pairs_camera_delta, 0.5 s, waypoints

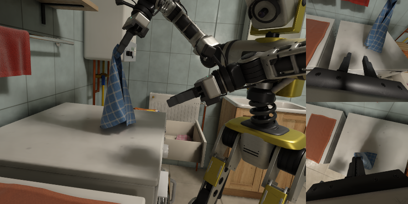R -110 -178 641, -52 86 -2, -41 -23 88, 2. L 56 -4 518, -87 37 34, 29 -19 94, 35. Base. Camera 1120, 8 -97 -22

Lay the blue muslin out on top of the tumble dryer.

R: position x=-118 y=+71 z=-57 rotation rx=-6.6 ry=-18.8 rz=+9.1 grip=-2 | L: position x=+0 y=+0 z=+0 | base forward=+0 left=+0 turn_left=+0.0
